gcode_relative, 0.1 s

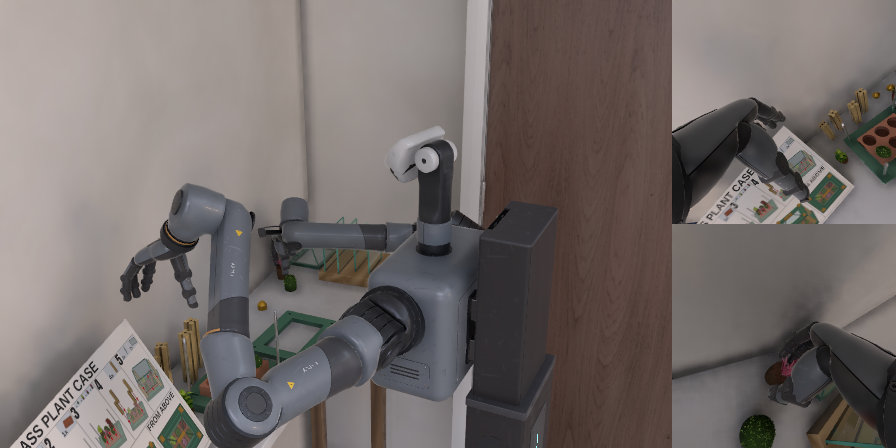R 652 -401 38, 0 0 -100, 71 -70 0, 45, tips 17 16 124, 26 78 125, 6 78 125, -13 40 67. L 449 300 332, 0 0 -100, -100 0 0, 96, tips 17 13 122, 29 -106 123, 6 -107 125, -18 -107 121. Camera -452 1290 1015, 44 -81 -39, -88 -47 -3

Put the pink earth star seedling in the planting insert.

T1 G91 G1 X0.0 Y0.0 Z0.0 A0.0 B0.0 C0.0 S38.3
T1 M100 (thumb) 0.0 3.6 0.0
T1 M100 (index) 0.2 -2.6 0.0
T1 M100 (middle) 0.0 -2.5 0.0
